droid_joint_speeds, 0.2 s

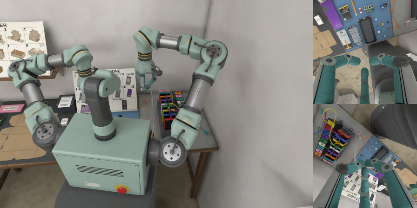R joints 132 23 -99 104 -86 109 111, 392 -67 431, 0 0 -100, -37 93 0, 5, tips 0 -9 147, 10 4 146, -10 6 147. L joints 108 46 -74 129 -109 130 -24, 339 191 359, 0 -1 -100, 42 -91 1, 22, tips 0 19 133, 17 -10 132, -16 -10 132. Torso joints 421. Base. Camera -381 -205 1002, 75 8 -66, 12 -99 2

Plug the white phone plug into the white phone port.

[0.00, 0.00, 0.00, 0.00, 0.00, 0.00, 0.00, 0.99, 0.000, 0.000, 0.000, 0.000, 0.000, 0.000, 0.000, 0.000, 0.000, 0.00, 0.00, 0.00, 0.00, 0.00, 0.00, 0.00, 0.85, 0.000, 0.000, 0.000, 0.000, 0.000, 0.000, 0.000, 0.000, 0.000, 0.000, 0.000, 0.000, 0.00]
